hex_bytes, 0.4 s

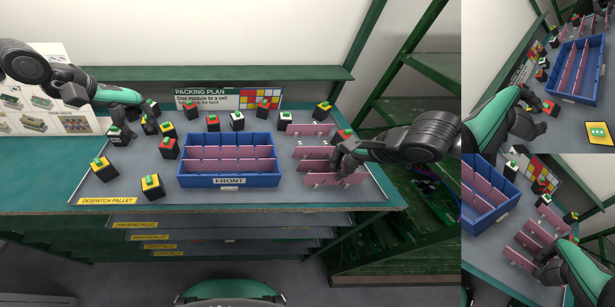R 292 393 270, 2 99 -15, -2 15 99, 0, tips 15 41 124, 24 55 126, 6 55 125, -10 40 62, -21 40 55. L -233 299 345, 0 100 0, -63 0 -77, 25, tips 15 -27 124, 23 -67 125, 6 -67 125, -10 -41 66, -21 -39 59. Base. Head -1 43. Camera 461, 0 75 66, 100 0 0

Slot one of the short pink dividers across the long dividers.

7FF7EA765800800800FF880080080080080080080080080080180C7D37F780B7D7800800800800800800BD7800800800800800800800800800800800800800800800800800800800800
